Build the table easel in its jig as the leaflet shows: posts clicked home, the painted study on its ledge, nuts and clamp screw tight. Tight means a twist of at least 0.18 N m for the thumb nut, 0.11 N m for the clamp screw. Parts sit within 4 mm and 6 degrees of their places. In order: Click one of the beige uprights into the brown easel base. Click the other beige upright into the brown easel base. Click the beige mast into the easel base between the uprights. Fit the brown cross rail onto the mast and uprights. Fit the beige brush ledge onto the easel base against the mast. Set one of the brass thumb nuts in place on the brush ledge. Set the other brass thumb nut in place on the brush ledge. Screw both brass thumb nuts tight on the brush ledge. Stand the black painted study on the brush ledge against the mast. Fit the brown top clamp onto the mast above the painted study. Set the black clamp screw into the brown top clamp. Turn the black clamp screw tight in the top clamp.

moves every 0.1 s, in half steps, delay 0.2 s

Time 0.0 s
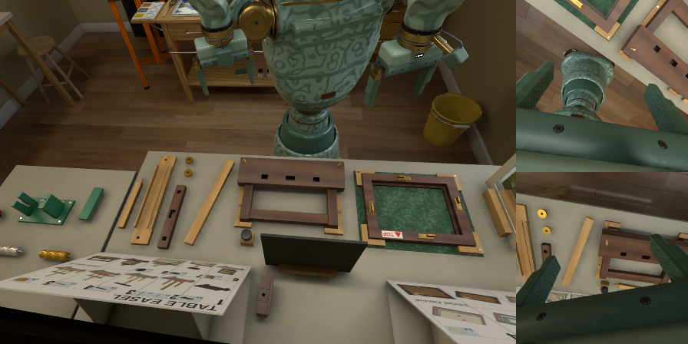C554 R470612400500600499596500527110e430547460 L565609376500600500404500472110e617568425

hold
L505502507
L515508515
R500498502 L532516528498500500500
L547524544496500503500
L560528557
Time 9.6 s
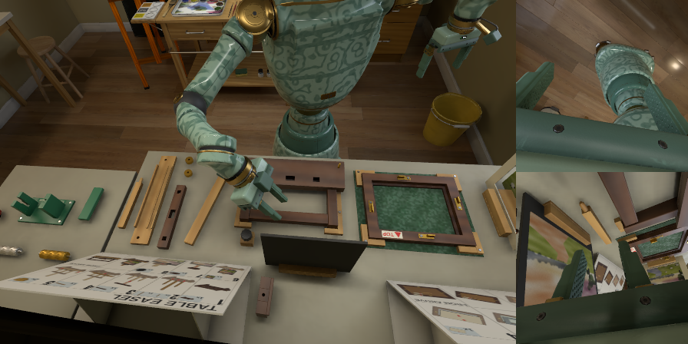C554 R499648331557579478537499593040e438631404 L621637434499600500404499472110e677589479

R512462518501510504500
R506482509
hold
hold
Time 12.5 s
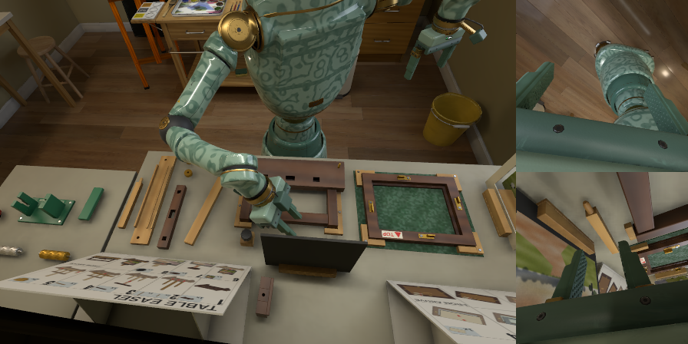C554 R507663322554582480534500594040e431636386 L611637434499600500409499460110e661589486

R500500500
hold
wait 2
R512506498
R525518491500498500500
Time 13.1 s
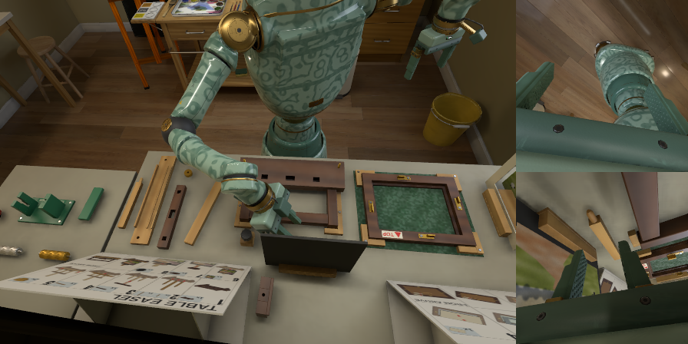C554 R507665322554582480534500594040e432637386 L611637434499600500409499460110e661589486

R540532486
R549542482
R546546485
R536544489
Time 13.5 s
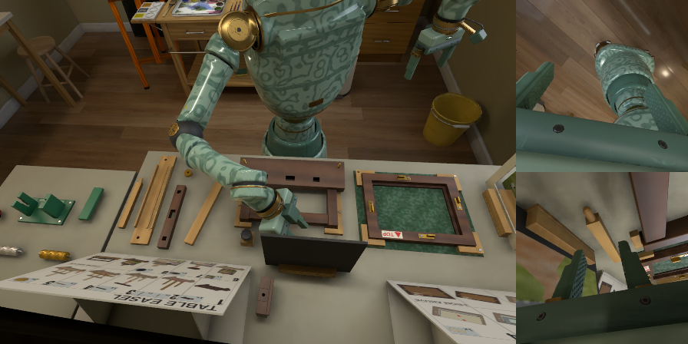C554 R513670320554582481533500594040e436639384 L611637434499600500409499460110e661589486

R525536493
R517524495
R508510498
hold
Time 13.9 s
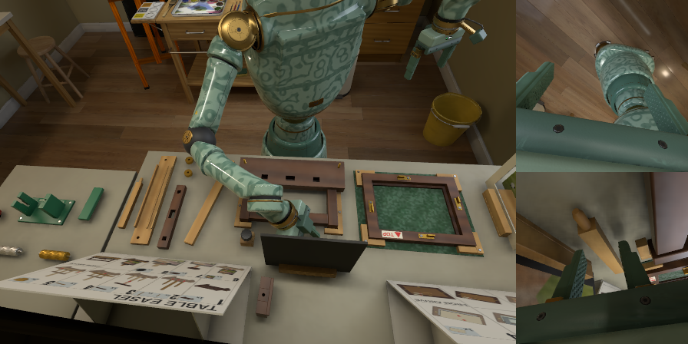C554 R520678317554582481533500594040e445644383 L611637434499600500409499460110e661589486

hold
hold
R500498500500500500460
hold
hold
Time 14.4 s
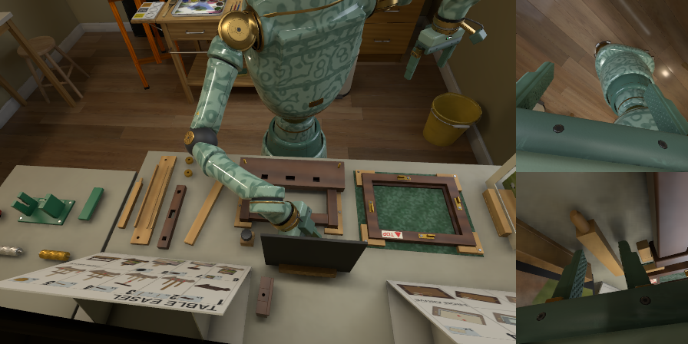C554 R520679317554582481533500594040e446645383 L611637434499600500409499460110e661589486

hold
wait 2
R500490500
R500478502498498500500
R500454508489488506500
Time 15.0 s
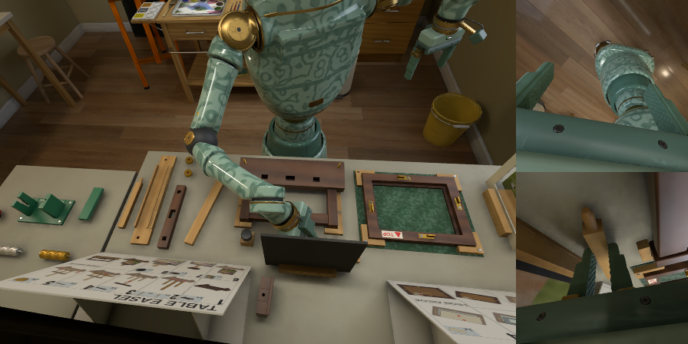C554 R520679317554582481533500594016e446645383 L611637434499600500409499460110e661589486

R502432518479478516500e492478489
R506416529465464529500
R509410537455452538500
R511408545450442547500
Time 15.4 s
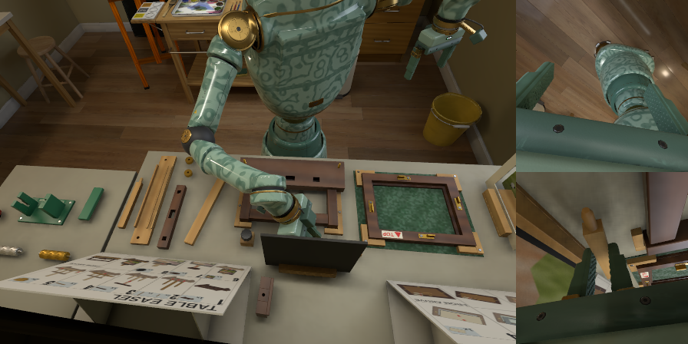C554 R520671318551583479526509596016e444642381 L611637434499600500409499460110e661589486

R512412551451440551500
R513422555454442554500
R513432556456444556500
R514440560459442559500
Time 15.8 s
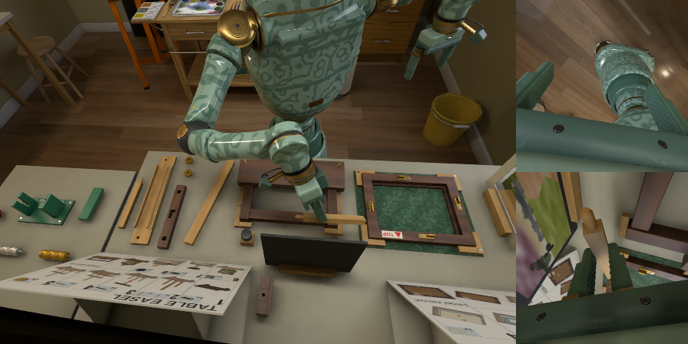C554 R523652327534588466481542589016e445633376 L611637434499600500409499460110e661589486

R515448564462442563500
R513462567464446564500
R515474566468450566500
R516486568471452567500e562394475
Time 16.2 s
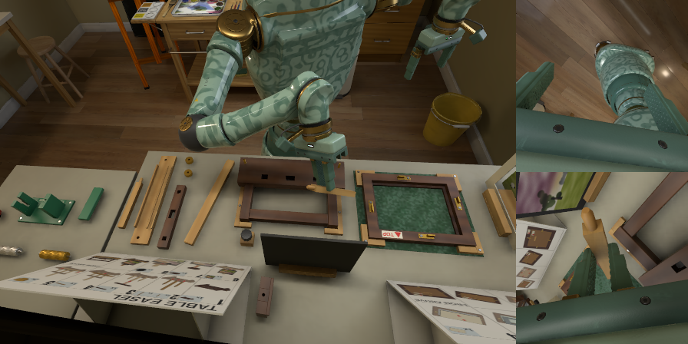C554 R526640339515585450431545557016e451621370 L611637434499600500409499460110e661589486

R513496565474456564500e564372483
R506502550480468551500e558386494
R502502532488480533500e543426502
R501502516e521464502
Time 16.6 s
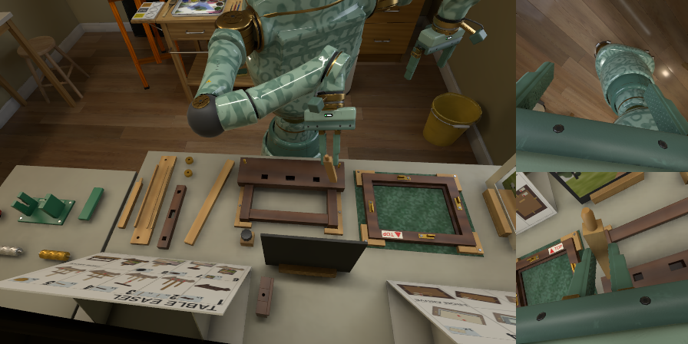C554 R529637354495574433402510517016e466596365 L611637434499600500409499460110e661589486

R499500504499498504500e511490502
R498500500500500502500e502500500
hold
hold
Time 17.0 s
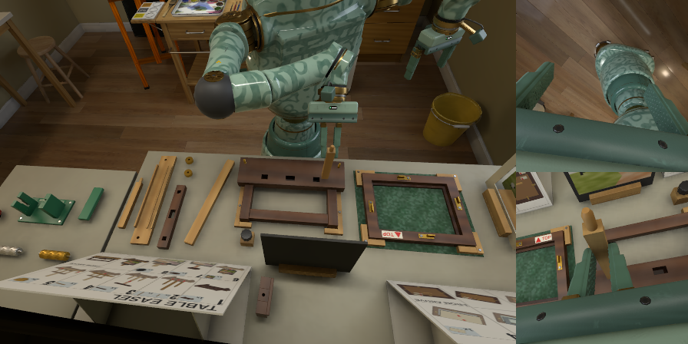C554 R529637357492571430401500512016e469591365 L611637434499600500409499460110e661589486

R489502506e495486503
R478506511498500500500e491476506
R476510511
R484512509498502500500
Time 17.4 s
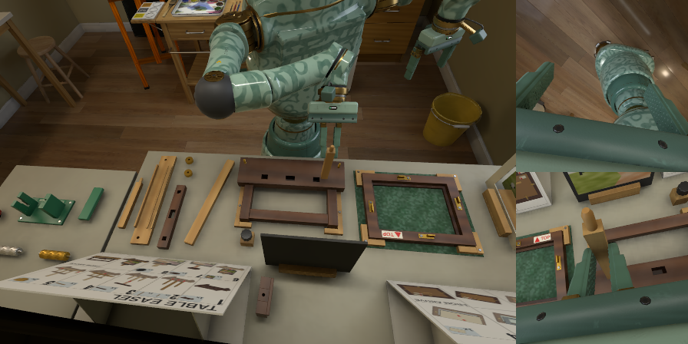C554 R528638358492571430401500511016e468589366 L611637434499600500409499460110e661589486

R493508505
hold
hold
hold
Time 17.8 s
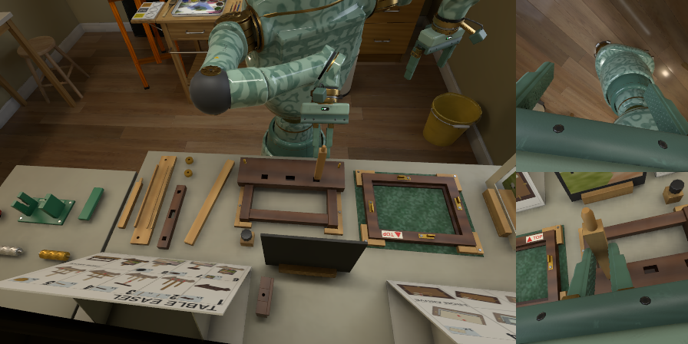C554 R525640359491570429401500512016e468589366 L611637434499600500409499460110e661589486

R498500500
R498504500
R498508502
R498510502498500500500
R498510502
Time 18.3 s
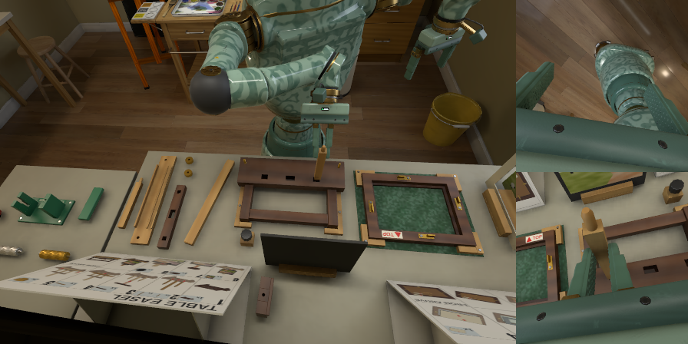C554 R525640359491570429401499512016e467589366 L611637434499600500409499460110e661589486

R498510502
R500510502
R501510504
hold
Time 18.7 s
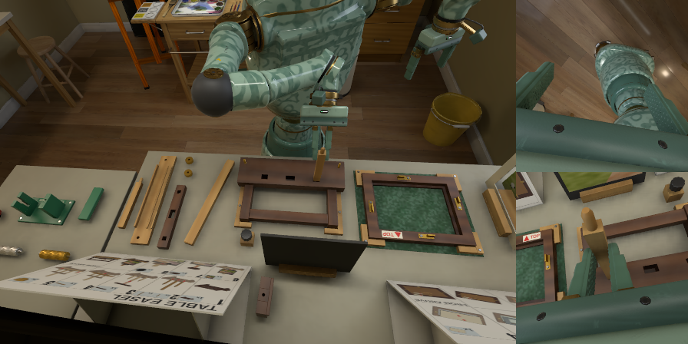C554 R525642359491569428401499512016e468590366 L611637434499600500409499460110e661589486

R498502502
hold
hold
hold
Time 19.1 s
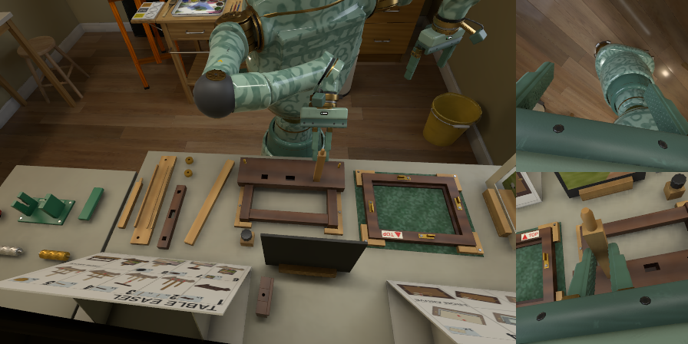C554 R525644360491569428401499512016e469591365 L611637434499600500409499460110e661589486

R500506502
R501512504
R501518504
R499522504
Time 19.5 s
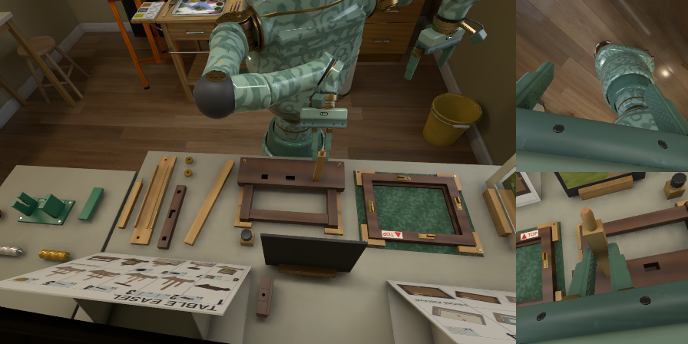C554 R525645360491569428401499512016e469591365 L611637434499600500409499460110e661589486

R499522504
R501516506
R501512504
hold
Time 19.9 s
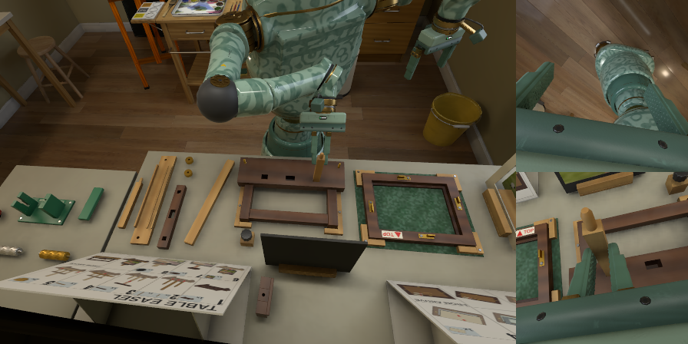C554 R525648360491568427401499512016e470594365 L611637434499600500409499460110e661589486

hold
hold
R501506506
R501502504
R501498504
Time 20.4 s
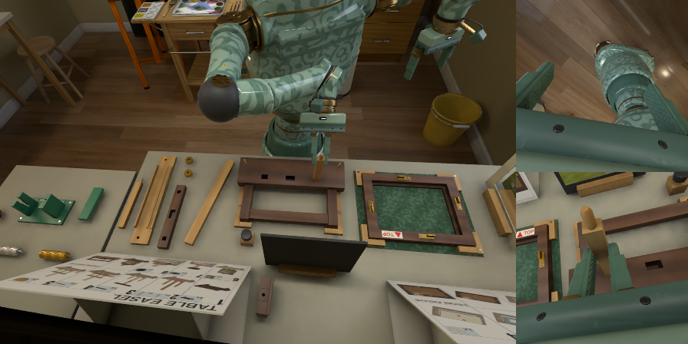C554 R525648360490567427401499512016e470594365 L611637434499600500409499460110e661589486

R501496504
hold
R501496504502498500500
hold
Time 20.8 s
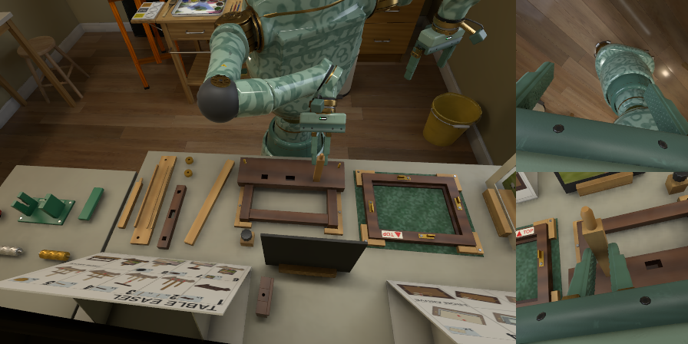C554 R525648360490568428401499513016e470593365 L611637434499600500409499460110e661589486

hold
R500498502500500500517
hold
R500500502
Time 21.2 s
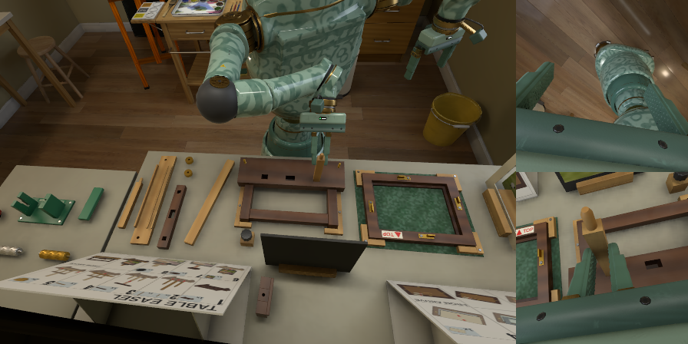C554 R525648360491569428401499512016e470594365 L611637434499600500409499460110e661589486

hold
hold
hold
hold
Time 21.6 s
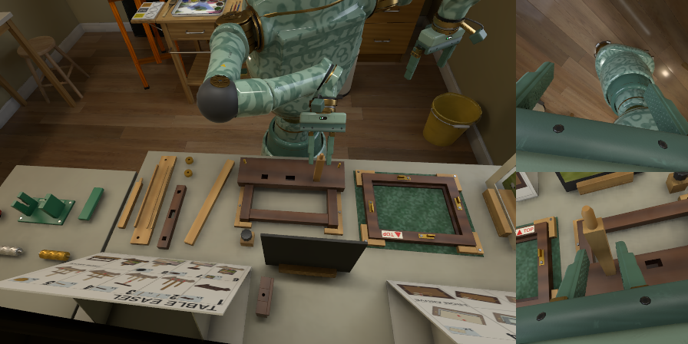C554 R525648360491569428401499512033e470594365 L611637434499600500409499460110e661589486

hold
R500494508
R499484516
R502470530502502500500
R502460538504508497506
R496456540507524486500
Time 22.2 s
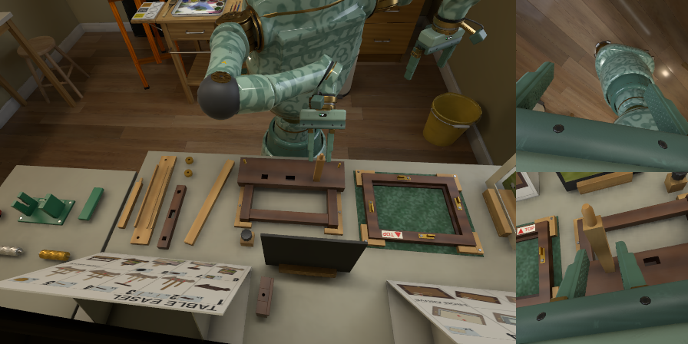C554 R525645364491569429401500512033e472589366 L611637434499600500409499460110e661589486

R488458533513538475500e495448515
R480462520519548464500
R475466507519552453500
R471472496518554445500
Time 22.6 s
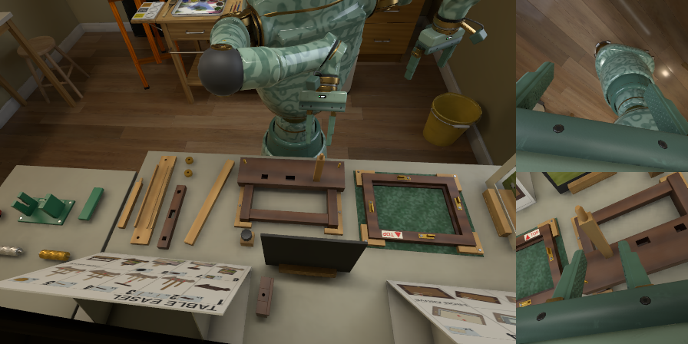C554 R524638370487575435405510531039e474579368 L611637434499600500409499460110e661589486

R471478489519552443500
R468482484520552439500
R465486478522552438500
R464490475525552440500
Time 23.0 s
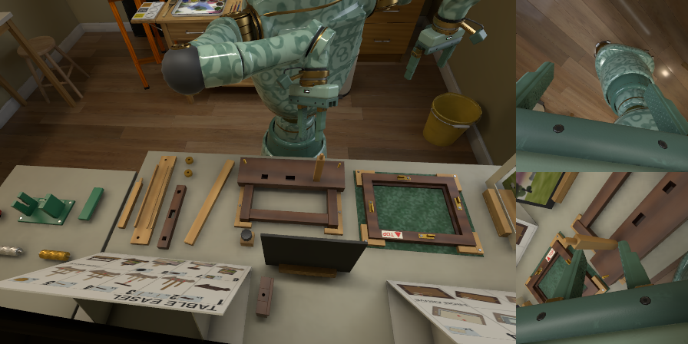C554 R519632369498587450434536566039e456578370 L611637434499600500409499460110e661589487

R468494474526546446500
R476496480520534459500
R485498487513522475500
R493498495506510489500
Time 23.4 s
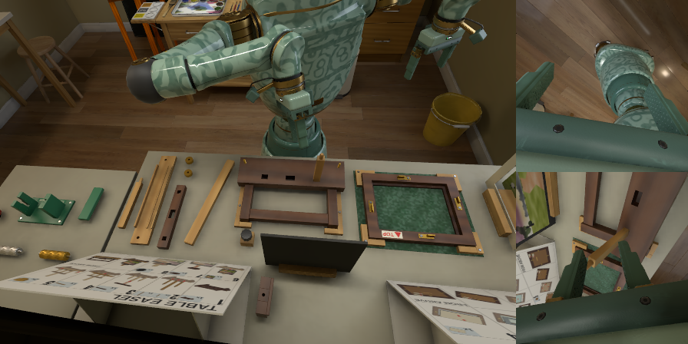C554 R512630364519591462478541588039e432589377 L611637434499600500409499460110e661589487

hold
hold
R500500500500500500500
B500500499
B498498492
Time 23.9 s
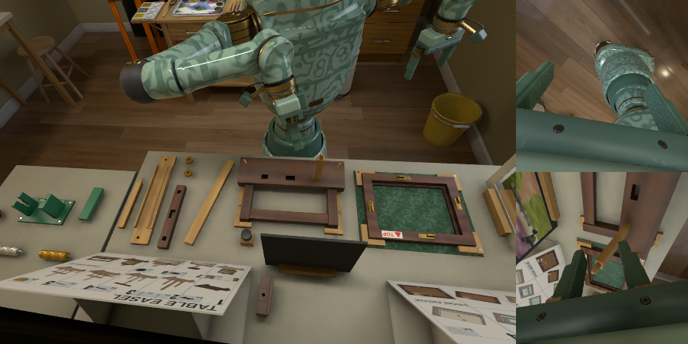C554 R510630363524590465487539591039e426592381 L611637434499600500409499460110e661589487

B495494480
B490490465
B487487451
B483485439
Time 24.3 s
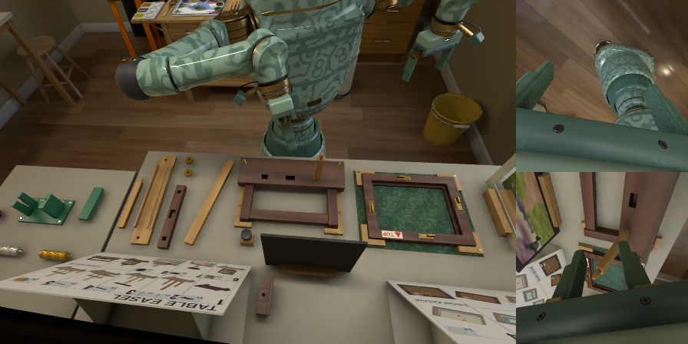C554 R504630364522591464491539592039e422592384 L608637431499600500407499463110e660589483

B481483430
B480481425
B479480423
B479481426
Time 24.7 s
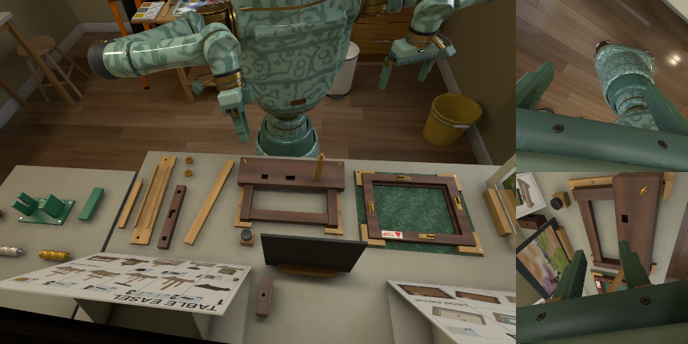C554 R474630373516591460508539592039e399592405 L588637421499600500402499480110e650589464

B481482431
B484484439
B486487449
B490490462
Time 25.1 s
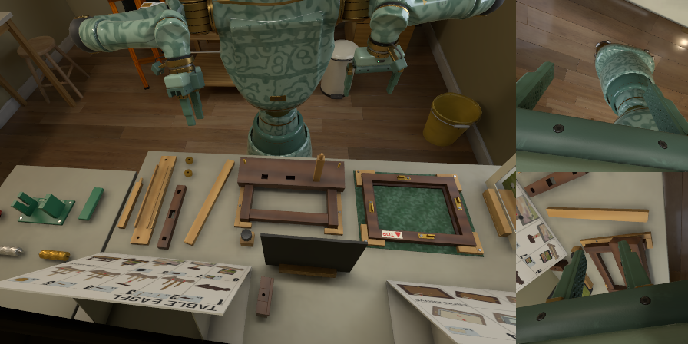C554 R441630391507590458527539588039e374592438 L563637413499600500400499501110e632589442

B494494476
hold
hold
hold
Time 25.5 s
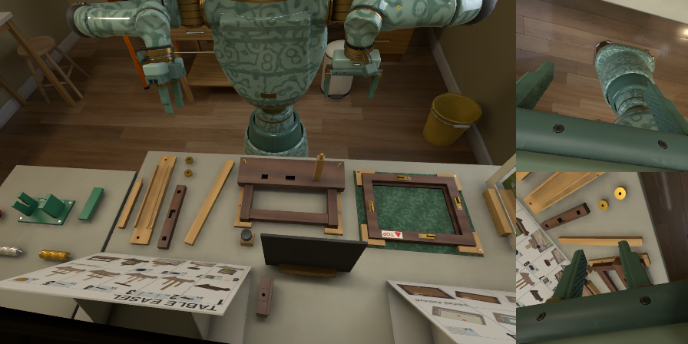C554 R427630401503590457535539585039e364592458 L550637412500600500401500511110e620589432

hold
hold
R491508494499508496500
R480518484498518492500
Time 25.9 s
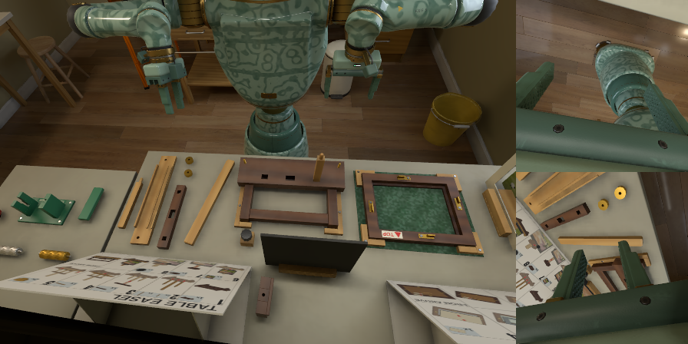C554 R428630400503590457535539585039e364592458 L551637412499600500401499511110e620589432

R462530471497532486500
R447542460494542481500
R437552449493552475500
R430558445492558471500
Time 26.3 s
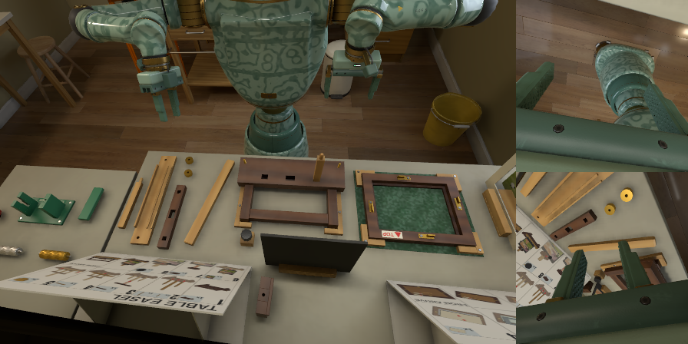C554 R422635396502590456551537578039e363594461 L551637411499600500401499511110e620589432

R427560441490562471500
R425562442490562469500
R427562443490560469500
R428558445490558469500
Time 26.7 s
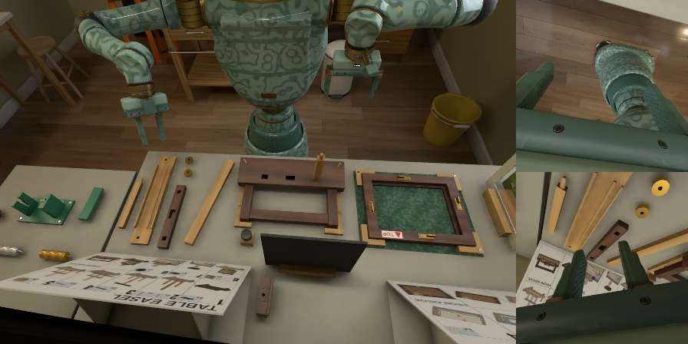C554 R407647384500587450584527547039e361601466 L551637411499600500401499511110e620589432

R433554450490556471500
R438548457491550473500
R455534468492538479500
R469522478493526485500
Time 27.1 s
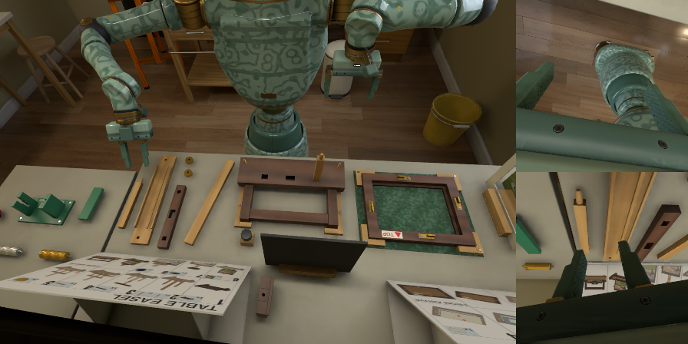C554 R392660373496584445599509507039e361606467 L551637411499600500401499511110e620589432

R485510489
hold
hold
R500498502
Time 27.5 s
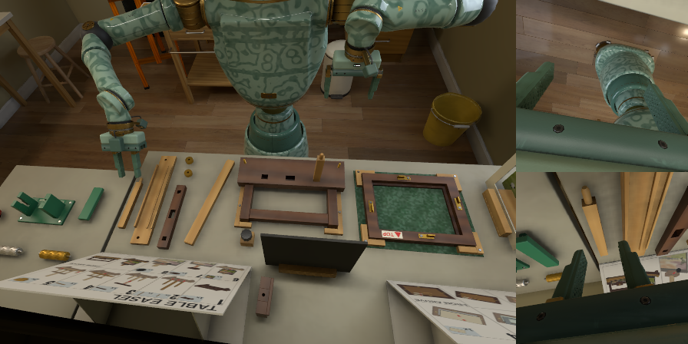C554 R387664369495582443600500492039e361608466 L551637411499600500401499511110e620589432

R500500500
R496510491500504500500
R492524479500506498500e506502480
R489540467500506498500
R488548460500506500500
R490552461
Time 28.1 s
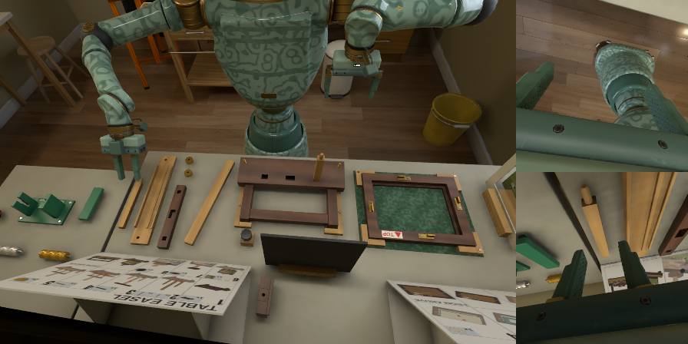C554 R385667366494582443599499489039e362609462 L551637411499600500401499511110e620589432

R493546467
R497534476
R499524484
R500512492
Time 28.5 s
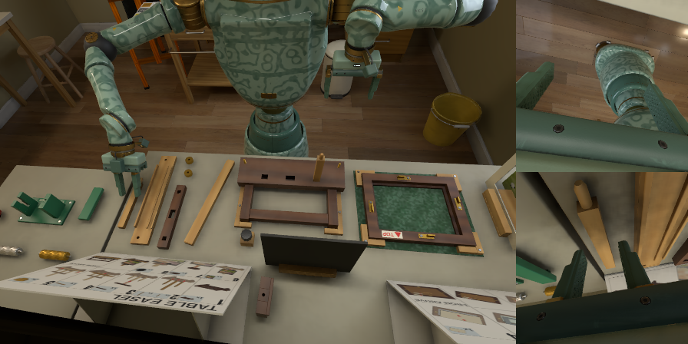C554 R384676359493582443599500487039e365613456 L551637411499600500401499511110e620589432

hold
hold
hold
R498498502500500500460
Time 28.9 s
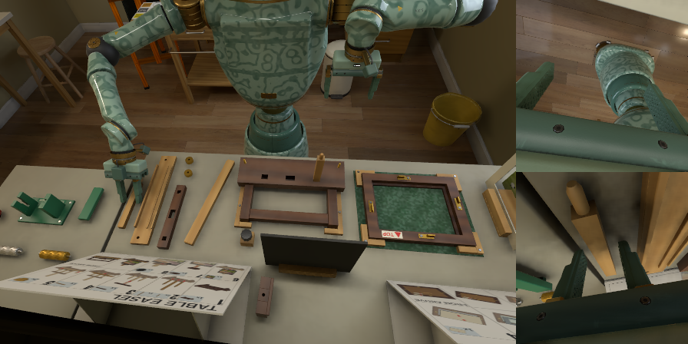C554 R383680357493582443599500487039e367614454 L551637411499600500401499511110e620589432

hold
hold
hold
hold
